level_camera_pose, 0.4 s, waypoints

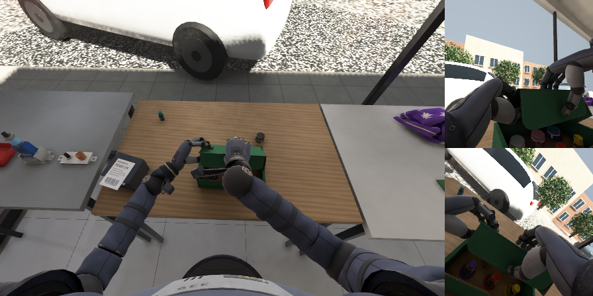R 31 554 362, 2 94 34, 6 -34 94, 50, tips 15 13 125, 21 78 125, 4 78 125, -12 79 122, -28 81 109. L -47 568 395, 87 36 34, -3 71 -70, 2, tips 14 -39 123, 21 -56 125, 4 -57 124, -13 -58 121, -28 -58 109. Base. Head 0 54. Camera 706, 0 81 58, 100 0 0
R508639340502594534506466594050t500500500i500500500m500500500r500500500l500500500 L488642349587536534497571430002t500500500i500500500m500500500r500500500l500500500 B500500500 E500500

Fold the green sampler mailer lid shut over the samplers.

R508640341501597524506476597047t501503500m500501500 L487643348587539530492571430000t500502500i501499500m500499500r500498500l500498500 E500499
